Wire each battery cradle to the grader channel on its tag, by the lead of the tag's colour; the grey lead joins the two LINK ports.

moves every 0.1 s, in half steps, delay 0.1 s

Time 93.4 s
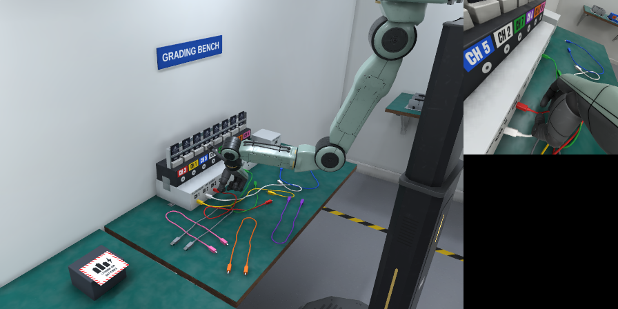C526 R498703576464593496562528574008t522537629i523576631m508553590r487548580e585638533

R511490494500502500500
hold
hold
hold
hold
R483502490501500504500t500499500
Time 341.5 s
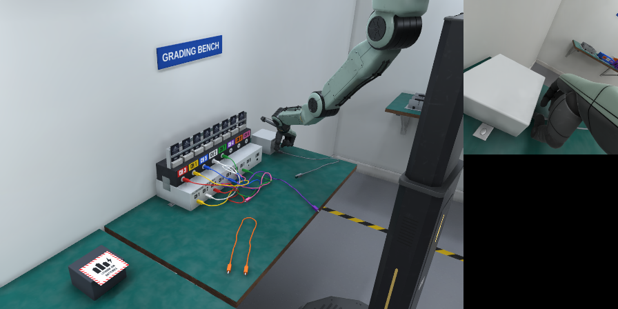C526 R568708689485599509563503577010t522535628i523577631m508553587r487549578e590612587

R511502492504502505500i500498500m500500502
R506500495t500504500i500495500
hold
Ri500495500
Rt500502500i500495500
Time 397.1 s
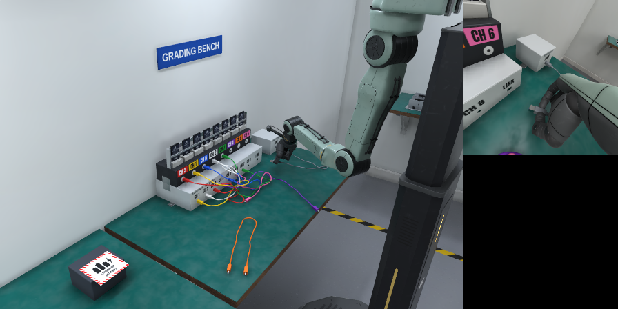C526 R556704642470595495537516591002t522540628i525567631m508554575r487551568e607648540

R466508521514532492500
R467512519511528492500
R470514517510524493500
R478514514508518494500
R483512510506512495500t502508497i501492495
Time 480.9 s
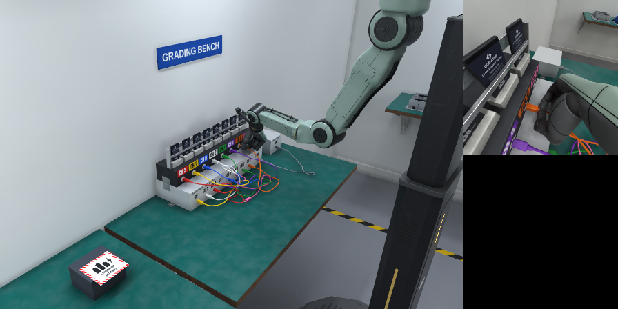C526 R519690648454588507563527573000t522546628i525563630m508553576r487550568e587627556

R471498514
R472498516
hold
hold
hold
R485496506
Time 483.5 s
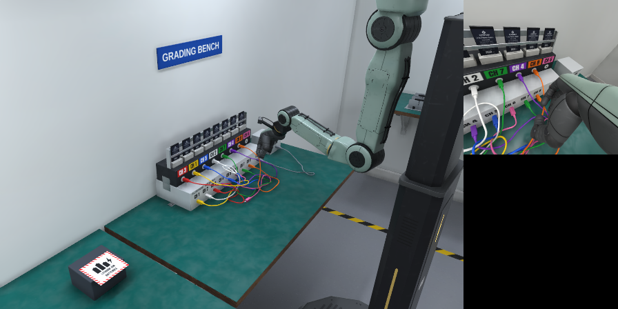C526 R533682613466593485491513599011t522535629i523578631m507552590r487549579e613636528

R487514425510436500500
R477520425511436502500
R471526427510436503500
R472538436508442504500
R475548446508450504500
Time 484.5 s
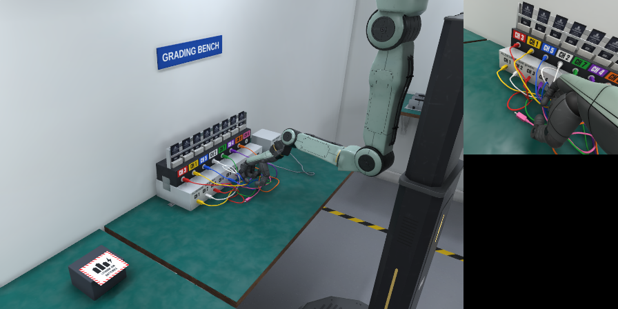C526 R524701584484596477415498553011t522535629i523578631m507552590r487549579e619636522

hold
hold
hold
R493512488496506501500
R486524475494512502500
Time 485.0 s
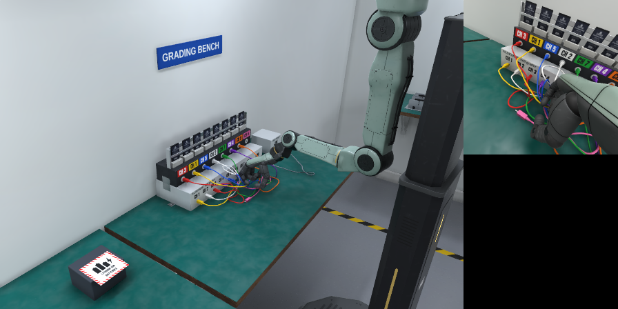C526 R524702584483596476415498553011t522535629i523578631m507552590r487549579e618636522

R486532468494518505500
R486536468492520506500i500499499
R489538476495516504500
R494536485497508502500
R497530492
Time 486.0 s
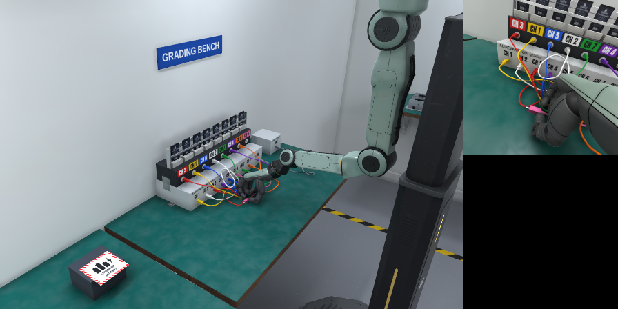C526 R520714576475593474424498565007t523538629i524576630m507552590r487549579e620636521

hold
Rt499502500
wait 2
Rt499502500
Rt499503500
hold
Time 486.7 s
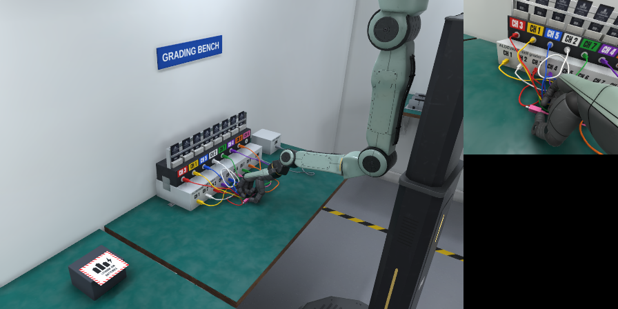C526 R520714576475593474424498565006t523540629i524577630m507552590r487549579e621636521

hold
hold
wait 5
Rt500501499i500498500m500500499
Rt501506497i501493498m501500496r500500497
Rt501511494i502488495r500500496
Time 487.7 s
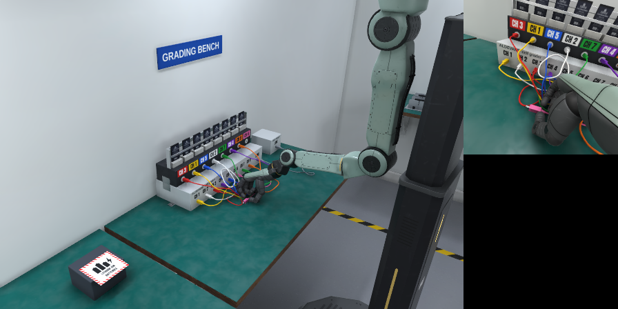C526 R520715576475593474424498565004t523541628i524577630m507552590r487549579e621636521

Rt501511494i502488495m500500496
R504506495t501508496i502490496m500500496r500500497
Rt501508497m500500496r500500497
Ri501490497m500500496r500500497
Rt501507497i501490497m500500496r500501497
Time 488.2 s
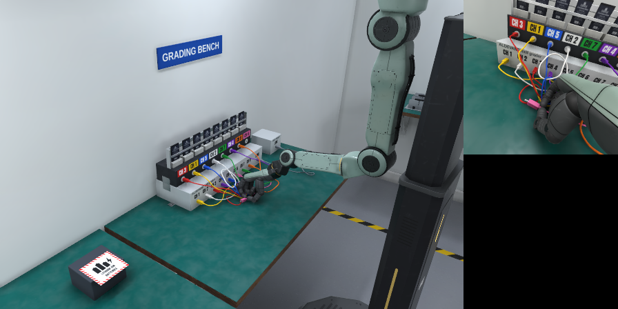C526 R520715576475593474424498565000t523549625i525570627m508552582r487549574e621636521

Rt501508497m500500496r500501497
Rt501509496i502490496m500500497r500501497
Ri502489496m500501498r500501497
R504502495t501510495m500501498
R507498492m500501499r500501498
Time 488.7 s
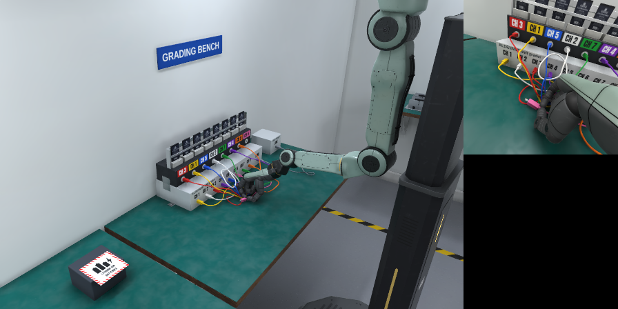C526 R520715577475593474424498565000t523550626i525569629m508553577r487550569e620636521

R517496490i502488495m500501499r500501499
R526494488
R532496489t501511494i501488494
R536502488
R530508490t502513493i501488494
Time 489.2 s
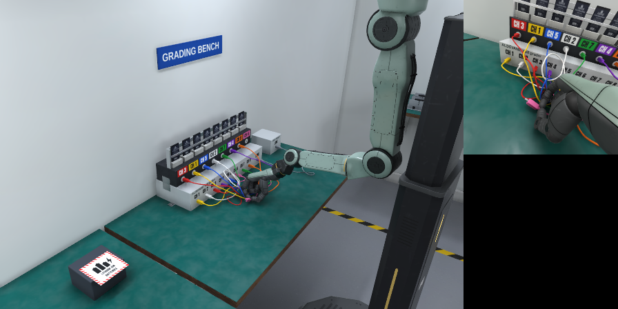C526 R525714574475593473424498565000t522549628i526568629m508554576r486551567e624635517

R521510492
R514508495
R508506497
Rt502506496i502493496m500499503r500499503
Rt501493501i500503499m500498509r500499506
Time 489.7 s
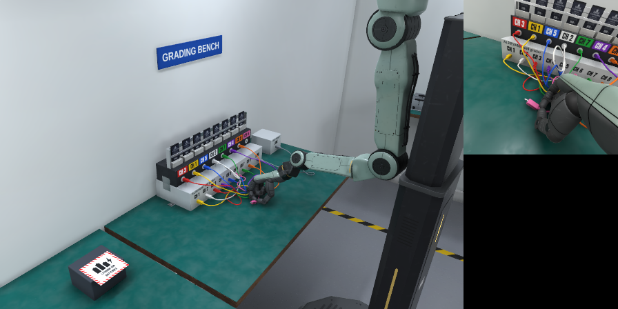C526 R530715573475593474424498565000t522550628i525568630m508554576r486551567e627635514

Rt500485502i498510500m500499508r500497511
Rt500483503i498511501m500499509
Rt499483504m500500506r500499506
Rt499487502r500500502
R500506497t499489502i500501501
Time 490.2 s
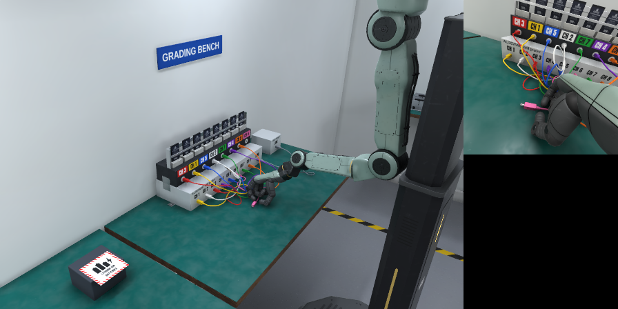C526 R530715573475593473424498565008t523538628i523578630m508552588r487548579e627635514

R500504497t499494501i500499500
R500494497t499504499i501494498m500500498r500501498
R502482499t500512497i502489496m500500496r500500496
R504462505t501515495i502488495
R507452510t500498502i499505502m500500503r500500502
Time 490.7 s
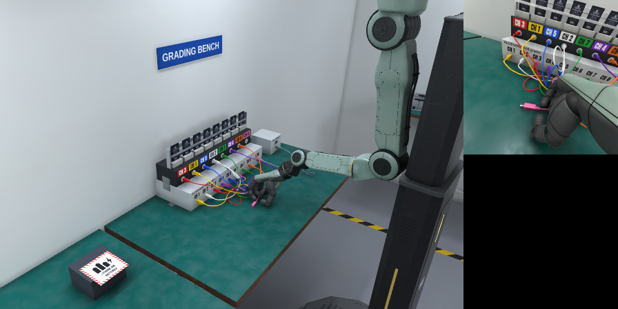C526 R530713572476593473424499565006t523537627i524573628m508552587r487549578e628635513

R508454511t499492504i498509504m500500503
R505472506m500500503
R501490502r500500501
hold
R498500501
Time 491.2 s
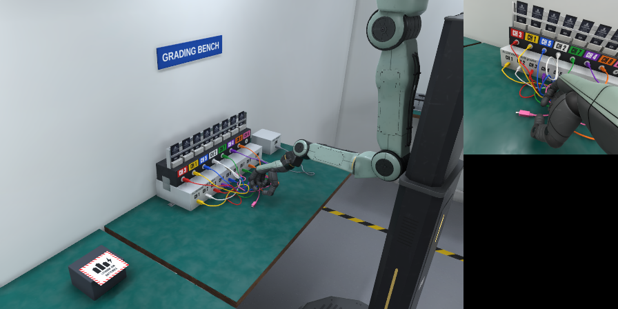C526 R532704574475593473424499565010t522535629i523577630m508552589r487549580e629634511

hold
R499502498500498500500
R490508490503490498500
R481516482505482496500
R476524478505474496500
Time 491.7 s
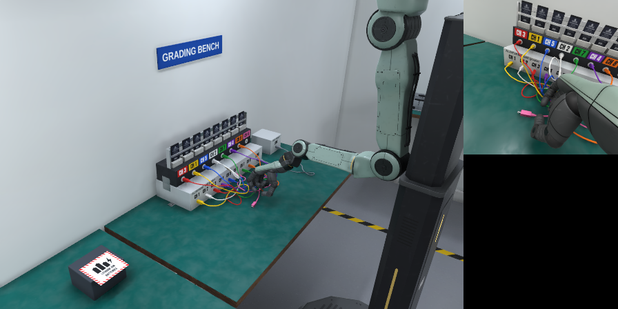C526 R530705573478594474421498561010t522535629i523577630m508552589r487549580e628634512

R476526478508470497500
R480530483506476498500
R488532487503486498500
R494528495
R499522498t500502500i500499500
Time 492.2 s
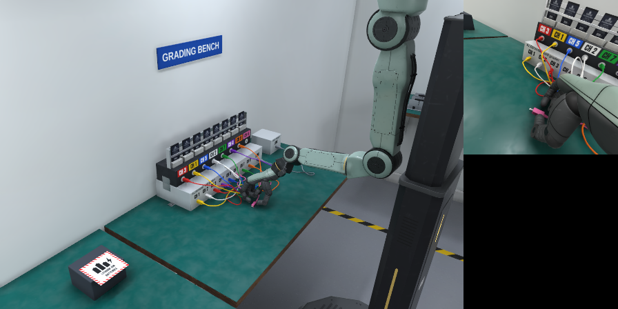C526 R526713568486596475410499544010t522535629i523577630m508552589r487549580e624635518

R500512500t500505500i500495500
hold
Ri501495500
Ri500495500
Ri500495500
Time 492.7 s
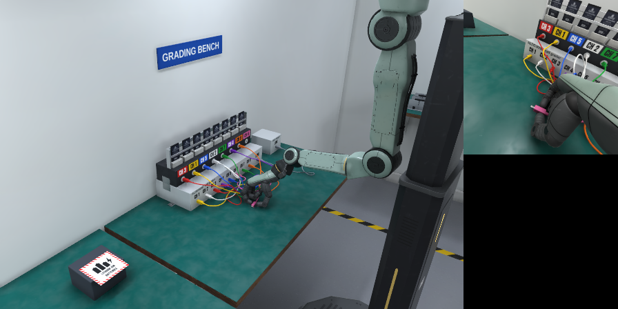C526 R526715568486596474410499544005t523537628i524572630m508552589r487549580e623635518

Ri500495500
Rt500504500i501495500
Ri501495500
Rt500502500i501498499
Rt500507497i501494496m500500497r500500497
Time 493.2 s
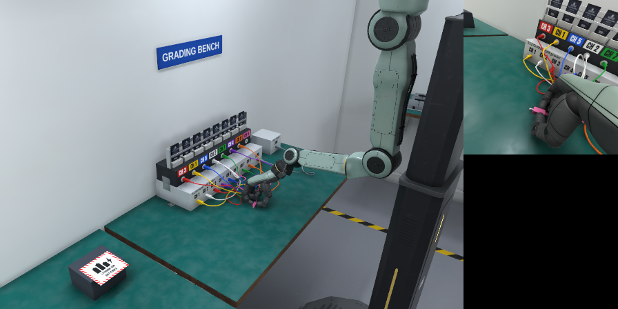C526 R526715568486596475410498544001t523538628i525566631m508552589r487549580e623636518

Rt501513495i502490493m500500496r500500496
Rt501514495i502488493m500500496
Rt501515495i502487493m500500496r500500497
Rm500500496r500500497
Rm500500496r500500497
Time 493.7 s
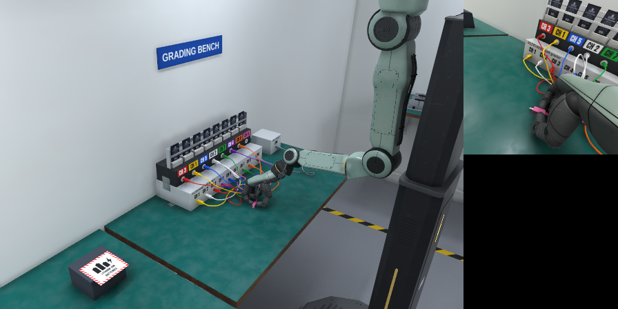C526 R526715568486596475410498544000t523539628i526565630m508552583r487549575e623636518

Ri502487492m500500496r500501497
R499504498m500500496r500501497
R498488501
R501468504499502498500m500501497r500501497
R503446518496512495500t501512494i503488492
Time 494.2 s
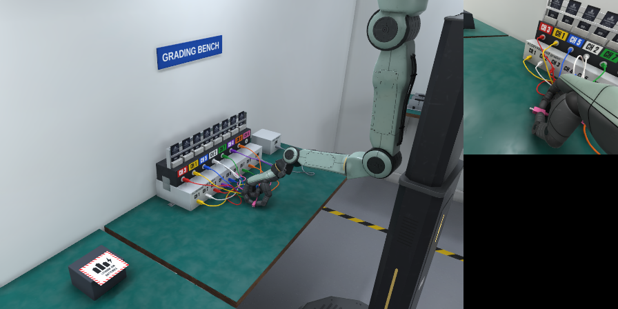C526 R526713568486596475410499544000t523540628i525566631m508552578r487550570e624636518

R507432532494524489500t501508497i502492495m500501498r500501498
R509424553490536483500t501509496i501491494m500501499r500502498
R511424572484546479500t501510496i500489494
R512430580482550479500t501512495i501488493
R512434580480554480500t501513494i501487492
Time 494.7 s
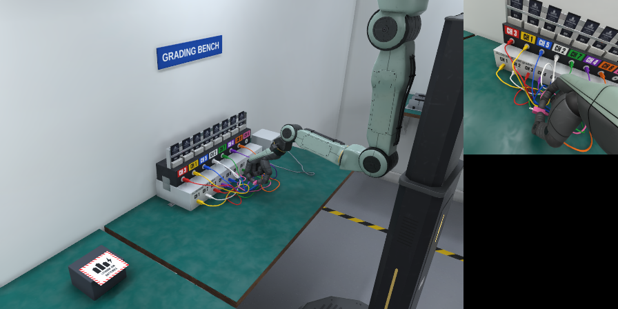C526 R528694581490594469429515569001t523540628i527565631m508554575r486552567e621636520

R513440578480556483500t502514493i502486491
R515446576482556486500
R514450579484558489500
R515456584487560492500
R516466585489560496500
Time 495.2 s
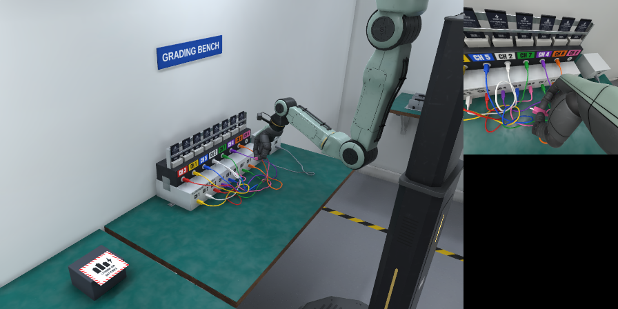C526 R532678603481590460477536591001t523540628i525565631m508554575r487552567e609636533

R517474590495560496500
R518486594500560497500
R516496595503560498500
R516508598506560495500
R513518598510556493500
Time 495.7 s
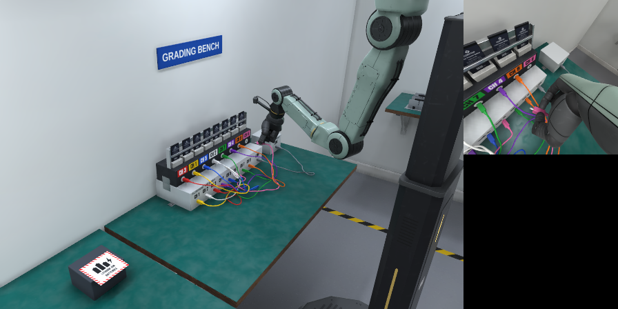C526 R536674629462589474531539587001t523540628i525565631m508554575r487552567e601633546

R511524592511548492500
R506526582510540493500
R500528567508532494500
R495528554508524494500
R489526538506516495500
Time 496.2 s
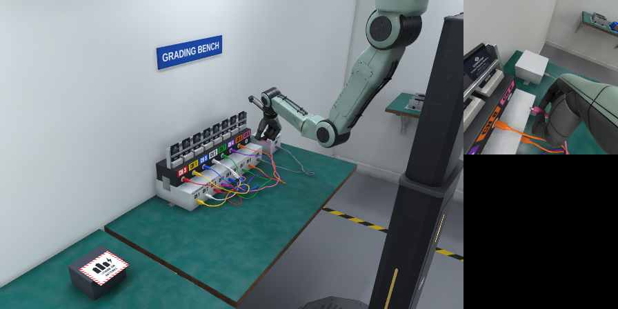C526 R538681652461592496565530570001t523540628i525565631m508554575r487552567e592628558

R486522525503512498500
R491514512
Rt502512494i503488492
Rt501511495i502489493
Rt500506498i500493496
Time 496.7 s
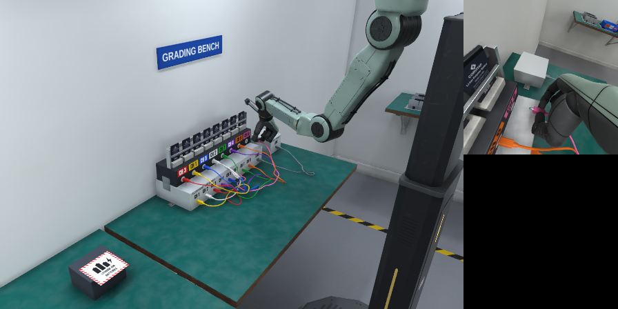C526 R536685657463593500570528566001t523540628i527565631m508554575r487552567e588625563

hold
Rt501506498
R497500502
R487502510502498499500
R476506518503494500500
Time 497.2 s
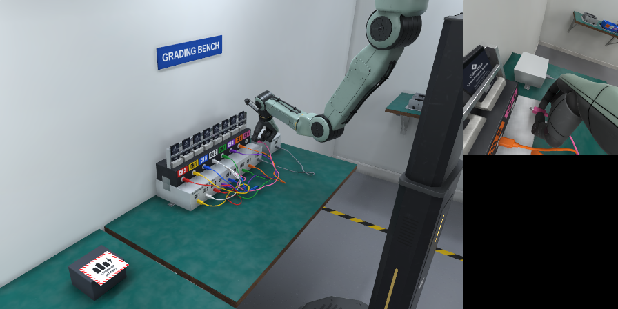C526 R535685658463593501570528566001t523539628i525565631m508554575r487552567e588625563

R473516520501492502500
R476522518501494502500t501507497
R482520513501496502500t501509496i502491495
R486510511t501510496i502490494
R490504507t501509496i502491494
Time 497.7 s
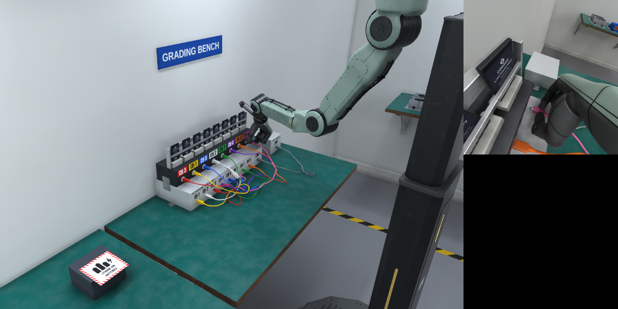C526 R529689662462592499566527570001t523539628i525565631m508554575r487552567e584622568

R492502506t500506497i501494496
R493500508
R494500505
Rt501507498i501493496
Rt502508497i502491495
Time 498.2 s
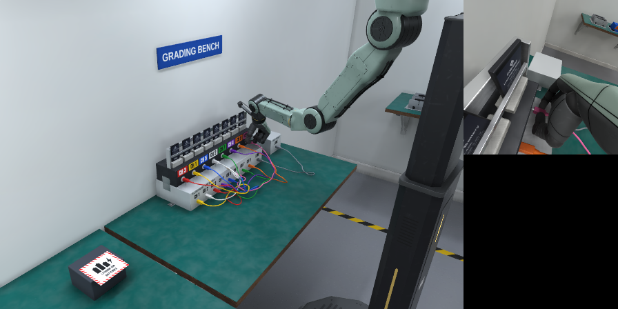C526 R527690663462592500566527570001t522540628i525566631m508554575r487552567e582620570

Rt502510496i502490494
Rt502511495i502488493
R497500502t503515493i503485490m500500501r500499501
R494498505t504524487i505477484m500500502
R490498507t505528483i507474479m500500501
R486496508t505529483i506472479
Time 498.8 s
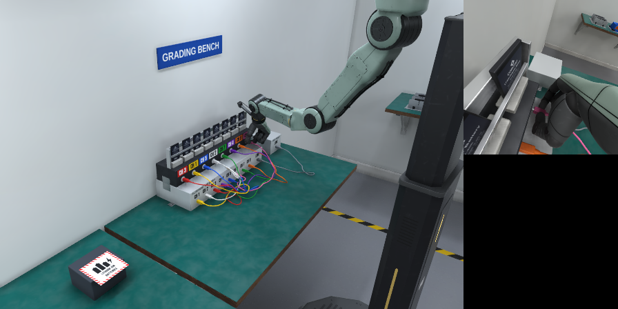C526 R527690664462592500566527570001t522540628i525566631m508554576r487551568e582620571

R484496509i507472478
R482496509t506529482
R483496508i507471477m500500499
R486496508
R489498506
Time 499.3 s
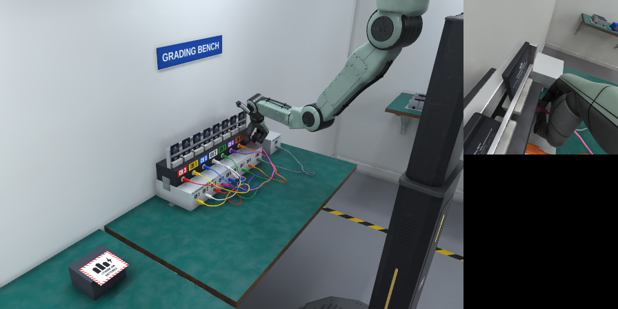C526 R525690665462592500566527570000t520542628i525566632m508554576r487551568e580618572

hold
hold
R496498501
R499498498t506521488i506477483
R500498497t502508497i502491496
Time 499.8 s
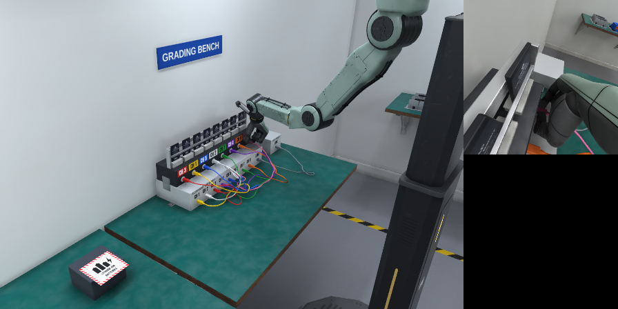C526 R525690665462592500566527570000t520542628i525566632m508554576r487551568e580619572

Rt499500500i500500501
Rt500499500i500501500
Rt500499499
Rt500499499i500500499
Rt500497499i500502499
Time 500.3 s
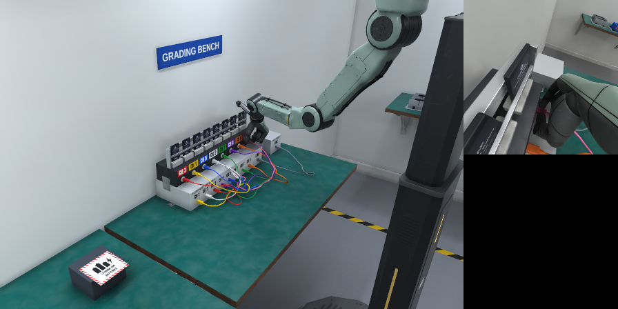C526 R525689665462592500566527570002t520540628i524568632m508554576r487551568e581619572

Rt501494500i499508499m500499504r500499503
Rt501495501i498510498m500498508r500498507
Rt501498501i499506499m500498509r500497508
R502500499t501501501i500501500m500500507r500499507
R511500494500496500500t501502500i500498500m500501506r500500505
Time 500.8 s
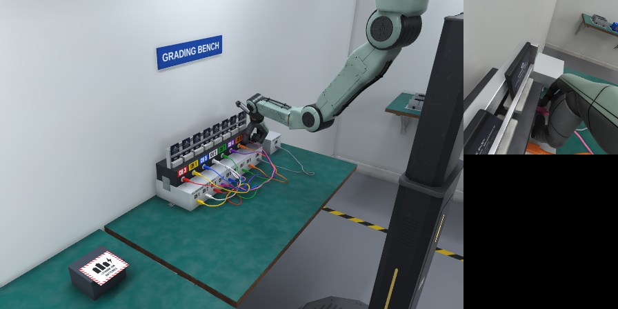C526 R525689664462592500566527570011t521535628i523578630m508552583r487549574e581619572

R519502488500492500500t501502500r500500503
R519502486500492500500
R516500488500494500500i500498500
R508498494t500503500i501495500
R503502498
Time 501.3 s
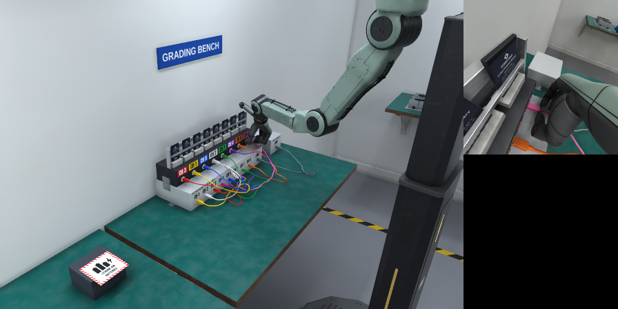C526 R529690662462592498562527574008t522537628i524576630m508553589r487548579e585622568

Rt500503500i501495500
Ri500495500
Rt500502500i500495500
Rt500503500i501495500
Rt500504500i501495500
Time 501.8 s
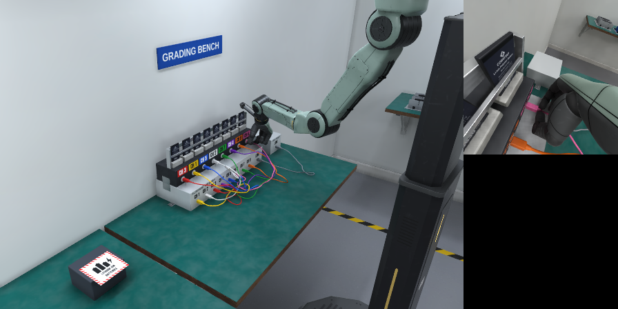C526 R529690661462592497562527574000t522541628i524568631m508553589r487548579e585623567

Rt500504500i500499500
Rt500499500i500499500
Rt501511494i502489493m500500499r500500499
Rt503521487i504479485m500500496r500500496
R497500500t504529481i506473479
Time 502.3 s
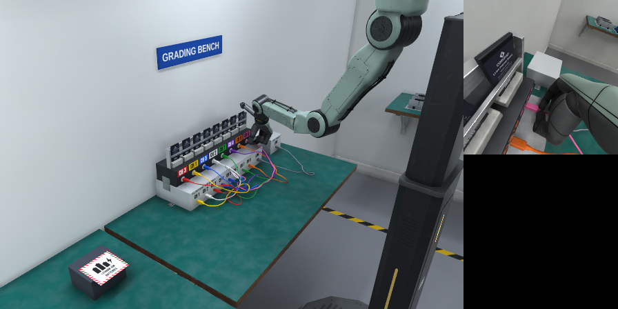C526 R529690661462592497562527574000t522544628i525564631m508553589r487548579e585623567

R494498502t505527482m500500496r500500496
R489498506t505527482m500500496r500500497
R483498510m500500496r500500497
R480498513m500500496r500501497
R476496515m500500496r500501497
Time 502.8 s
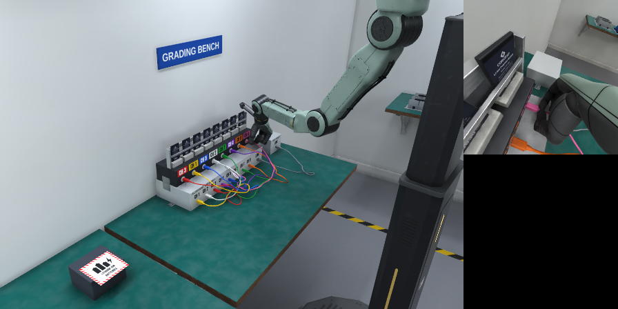C526 R529690661462593497562528573000t521546627i525563630m508553582r487548573e584622568

R475496516
R474496515m500500497r500501497
R472496513
R472498513
R471498512m500501499r500502499
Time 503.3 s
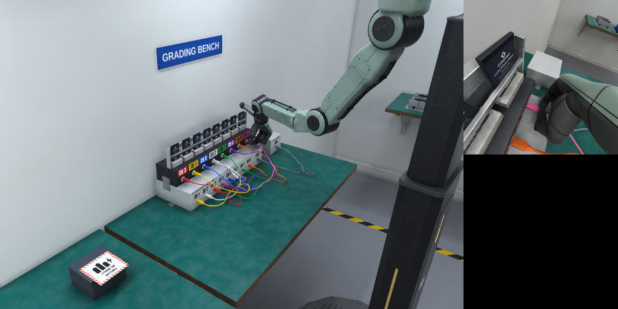C526 R529690661462593497563528573000t521547627i525563630m508553577r487550568e584622569

R471498514
R472498516
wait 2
R485498506
R496498498i506474481
R496500495t504519488i504482487m500499503r500498503
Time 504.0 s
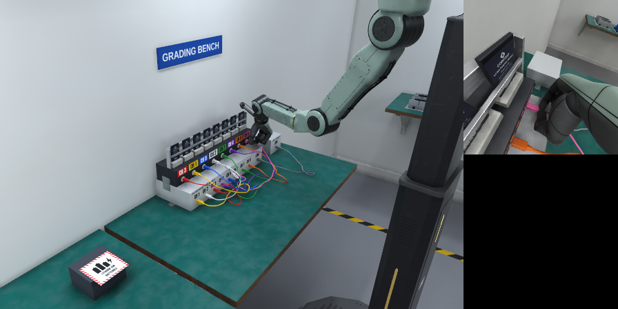C526 R529690661462592498562528573000t521547627i525563630m508554576r487552567e584622568

R496498495t502504497i501498497m500499507r500497508
R495498496t501493501i499510500m500498510r500499508
R497500500t500491502i498511501m500499509r500498508
Rt500490502i498510501m499500507r500499505
Rt500496501i499504501r500499503
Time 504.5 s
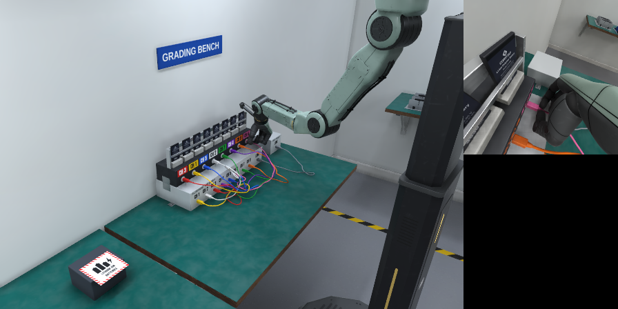C526 R529690661462592498562528574001t522541628i524572630m508552586r487549577e585623567

hold
R504498499t500499500i500501500
R512488493t500495500i500504500
R522478483t500491501i499508499
R534470462502494496500t500489501i499510499
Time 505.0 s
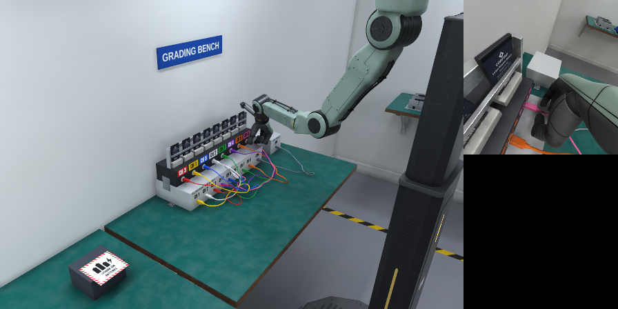C526 R530689660462592498562527574010t522535629i524578631m507552590r487548580e586623566

R539466439505488494500i499507500
R533468413507480490500t500497499
R525474396509474486500
R516480388511472484500t500500499
R512484386512470483500
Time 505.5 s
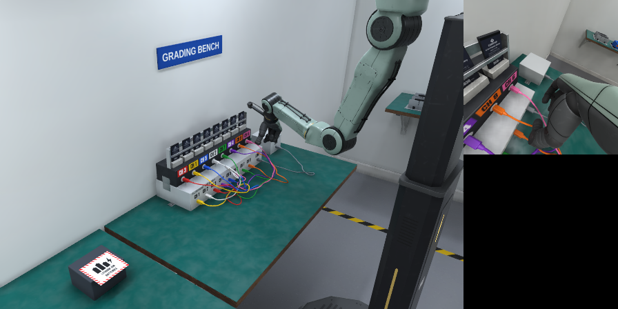C526 R539680642469595498553518583025t522525629i522587631m507552590r487548580e597632548

R510486393511472484500
R508488404510474487500
R507490420508480491500
R505494434505486494500
R503496448503490498500
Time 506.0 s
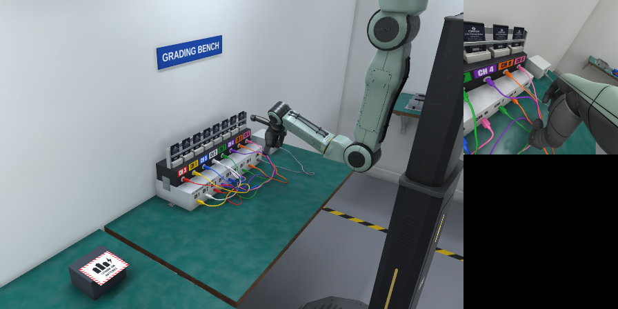C526 R543676614482598504533502595025t522525629i522587631m507552590r487548580e613636528

R503496460502494499500
R500496477
hold
R500502500
hold
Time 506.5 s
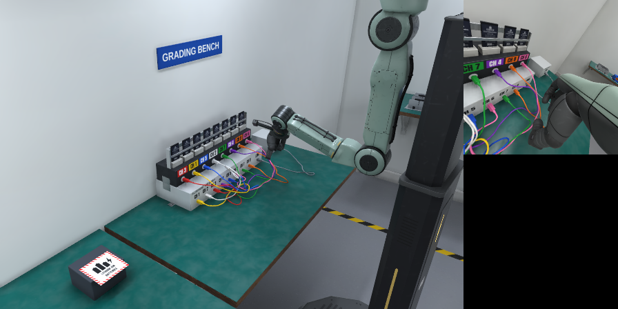C526 R543675605483598505528499596025t522525629i522587631m507552590r487548580e618636524

R500500500
hold
hold
hold
hold
